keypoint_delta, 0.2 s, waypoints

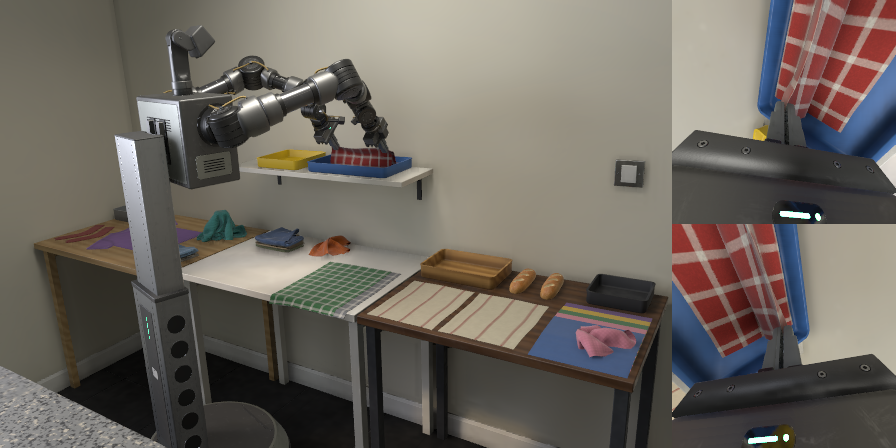R 163 397 2290, 37 76 53, 43 -65 63, 2. L -23 397 2417, 36 77 53, -43 64 -63, 2. Base. Camera 1645, -2 29 96, 100 6 0

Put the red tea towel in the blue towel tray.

R496507494501497503497503497 L496507495501498502497503496 B500500500
